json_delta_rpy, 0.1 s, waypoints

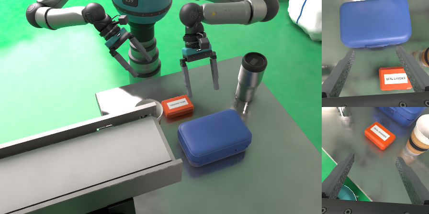R 286 147 129, 6 75 -66, 100 -9 0, 80. L 323 382 149, 39 38 -84, 71 -70 1, 80. Camera 1006 556 883, -59 -27 -76, -42 91 0

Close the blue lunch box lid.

{"right": {"position": {"x": 0.3, "y": 0.4, "z": -0.6}}, "left": {"position": {"x": -0.3, "y": -0.8, "z": 0.9}, "rotation": {"roll": 0.1, "pitch": -0.2, "yaw": 0.1}}}
